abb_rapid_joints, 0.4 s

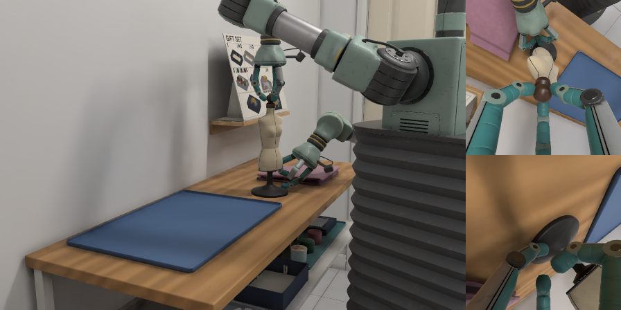R joints 43 16 -59 108 -157 86 155, 465 93 863, 23 61 -76, 26 72 65, 10, tips 0 0 146, 16 10 108, -17 10 108. L joints 121 30 -105 97 -98 107 -158, 483 143 1137, 0 0 -100, -99 10 0, 21, tips 0 19 147, 17 -11 146, -14 -8 146. Torso joints 379. Base. Camera -539 1095 1228, 77 -61 -19, -62 -78 -1
T_ROB_R: MoveAbsJ [43.3,15.8,-58.5,107.8,-157.3,86.4,155.1], vmax, fine, tool0;
T_ROB_R: g_MoveTo 9.6;
T_ROB_R: Set_thumb [0.0,0.2,146.5];
T_ROB_R: Set_index [16.1,9.8,108.4];
T_ROB_R: Set_middle [-16.7,9.7,108.4];
T_ROB_L: MoveAbsJ [121.5,30.4,-105.3,96.8,-97.7,107.4,-157.8], vmax, fine, tool0;
T_ROB_L: g_MoveTo 20.9;
T_ROB_L: Set_thumb [0.0,18.6,146.6];
T_ROB_L: Set_index [17.2,-11.4,146.2];
T_ROB_L: Set_middle [-13.8,-8.3,146.4];
Set_torso [379.2];
Set_base [0.0,0.0,0.0];

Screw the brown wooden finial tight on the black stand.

T_ROB_R: MoveAbsJ [43.2,15.7,-58.8,107.3,-157.3,86.4,155.0], vmax, fine, tool0;
T_ROB_R: g_MoveTo 15.5;
T_ROB_R: Set_thumb [0.0,-9.8,150.5];
T_ROB_R: Set_index [15.6,9.2,108.5];
T_ROB_R: Set_middle [-16.9,10.0,108.5];
T_ROB_L: MoveAbsJ [121.0,30.4,-104.6,96.7,-98.3,108.0,-140.3], vmax, fine, tool0;
T_ROB_L: g_MoveTo 30.4;
T_ROB_L: Set_thumb [0.0,24.4,147.0];
T_ROB_L: Set_index [22.2,-14.1,146.4];
T_ROB_L: Set_middle [-18.6,-10.9,146.8];
